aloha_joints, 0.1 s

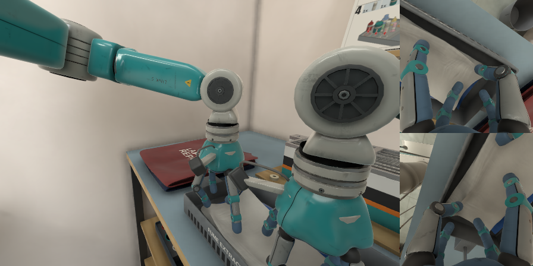R joints 78 9 -75 89 74 -89 131, 355 66 50, 1 0 -100, 80 -60 0, 29, tips 0 -17 123, 75 0 122, 0 26 123, -40 0 123. L joints 70 58 -78 109 -99 77 -151, 426 229 47, 0 -1 -100, -80 60 0, 29, tips 0 26 123, 76 0 122, 0 -16 123, -41 0 123. Torso joints 429. Base. Head 39 15. Camera 150 59 271, 75 61 -26, 63 -78 0
[1.227, 1.008, -1.363, 1.906, -1.725, 1.344, -2.627, 0.23, 0.000, 0.026, 0.123, 0.076, 0.000, 0.122, 0.000, -0.016, 0.123, -0.041, 0.000, 0.123, 1.363, 0.152, -1.315, 1.547, 1.293, -1.546, 2.279, 0.23, 0.000, -0.017, 0.123, 0.075, 0.000, 0.122, 0.000, 0.026, 0.123, -0.040, 0.000, 0.123, 0.429, 0.000, 0.000, 0.000, 0.679, 0.261]

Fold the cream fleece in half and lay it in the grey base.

[1.236, 1.023, -1.355, 1.929, -1.714, 1.354, -2.619, 0.23, 0.000, 0.026, 0.123, 0.076, 0.000, 0.122, 0.000, -0.017, 0.123, -0.042, 0.000, 0.123, 1.387, 0.156, -1.316, 1.565, 1.316, -1.547, 2.300, 0.23, 0.000, -0.016, 0.124, 0.075, 0.000, 0.122, 0.000, 0.026, 0.123, -0.040, 0.000, 0.123, 0.430, 0.000, 0.000, 0.000, 0.679, 0.261]
